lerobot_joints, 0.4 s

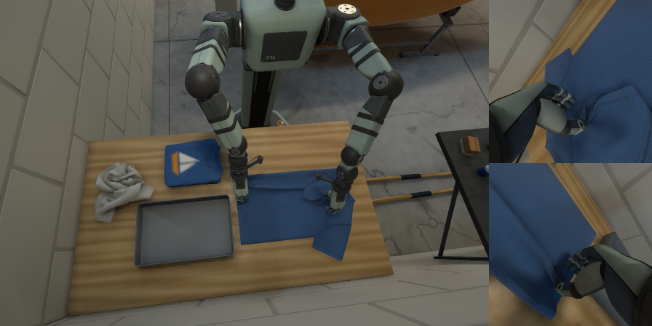R joints 112 14 22 96 21 10 -12, 539 -177 29, -18 0 -98, 98 0 -18, 35, tips 12 16 105, 18 63 106, 3 64 106, -10 64 102. L joints 100 13 37 67 32 -4 -26, 624 162 31, -19 -1 -98, -98 0 19, 36, tips 12 -15 104, 18 -64 105, 4 -64 105, -10 -64 102. Torso joints 755. Base. Camera 776 -226 982, -35 7 -94, 11 99 3
{"right_j1.pos": 112.2, "right_j2.pos": 13.9, "right_j3.pos": 22.3, "right_j4.pos": 95.9, "right_j5.pos": 21.4, "right_j6.pos": 9.8, "right_j7.pos": -11.7, "right_grip.pos": 43, "right_thumb_x.pos": 12.1, "right_thumb_y.pos": 15.6, "right_thumb_z.pos": 104.7, "right_index_x.pos": 17.9, "right_index_y.pos": 62.9, "right_index_z.pos": 105.5, "right_middle_x.pos": 3.0, "right_middle_y.pos": 63.6, "right_middle_z.pos": 105.5, "right_ring_x.pos": -10.2, "right_ring_y.pos": 63.5, "right_ring_z.pos": 102.0, "left_j1.pos": 99.8, "left_j2.pos": 12.9, "left_j3.pos": 37.1, "left_j4.pos": 66.7, "left_j5.pos": 31.7, "left_j6.pos": -4.0, "left_j7.pos": -25.9, "left_grip.pos": 45, "left_thumb_x.pos": 12.0, "left_thumb_y.pos": -15.2, "left_thumb_z.pos": 104.5, "left_index_x.pos": 17.6, "left_index_y.pos": -63.7, "left_index_z.pos": 105.2, "left_middle_x.pos": 3.6, "left_middle_y.pos": -63.9, "left_middle_z.pos": 105.3, "left_ring_x.pos": -10.3, "left_ring_y.pos": -64.2, "left_ring_z.pos": 102.2, "t1.pos": 755.2, "forward.pos": 0.0, "left.pos": 0.0, "turn_left.pos": 0.0}

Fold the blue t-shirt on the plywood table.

{"right_j1.pos": 110.3, "right_j2.pos": 13.9, "right_j3.pos": 21.8, "right_j4.pos": 94.6, "right_j5.pos": 18.8, "right_j6.pos": 17.1, "right_j7.pos": -12.6, "right_grip.pos": 44, "right_thumb_x.pos": 12.2, "right_thumb_y.pos": 15.4, "right_thumb_z.pos": 104.7, "right_index_x.pos": 17.9, "right_index_y.pos": 63.1, "right_index_z.pos": 105.6, "right_middle_x.pos": 3.1, "right_middle_y.pos": 63.7, "right_middle_z.pos": 105.5, "right_ring_x.pos": -10.2, "right_ring_y.pos": 63.6, "right_ring_z.pos": 102.0, "left_j1.pos": 97.4, "left_j2.pos": 14.0, "left_j3.pos": 39.3, "left_j4.pos": 65.7, "left_j5.pos": 29.1, "left_j6.pos": 3.6, "left_j7.pos": -28.3, "left_grip.pos": 45, "left_thumb_x.pos": 12.3, "left_thumb_y.pos": -15.6, "left_thumb_z.pos": 104.5, "left_index_x.pos": 17.6, "left_index_y.pos": -63.5, "left_index_z.pos": 105.2, "left_middle_x.pos": 3.7, "left_middle_y.pos": -64.0, "left_middle_z.pos": 105.3, "left_ring_x.pos": -10.2, "left_ring_y.pos": -64.3, "left_ring_z.pos": 102.2, "t1.pos": 757.3, "forward.pos": -0.2, "left.pos": -0.1, "turn_left.pos": 0.0}
